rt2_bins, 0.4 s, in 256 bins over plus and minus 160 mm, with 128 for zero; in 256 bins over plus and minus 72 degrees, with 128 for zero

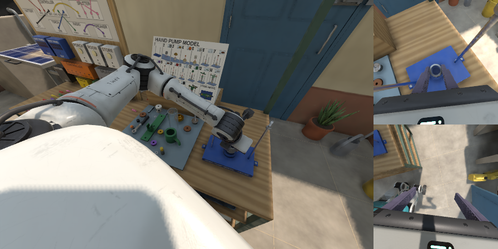R 337 -381 368, 0 0 -100, 0 -100 0, 128. L 510 153 77, 50 2 -87, 4 -100 0, 38. Base. Head 45 46. Camera 128 57 554, 50 49 -71, 70 -71 0

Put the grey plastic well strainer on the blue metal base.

0 128 128 128 128 128 128 0 128 128 125 128 128 128 255 128 128 128 128 128
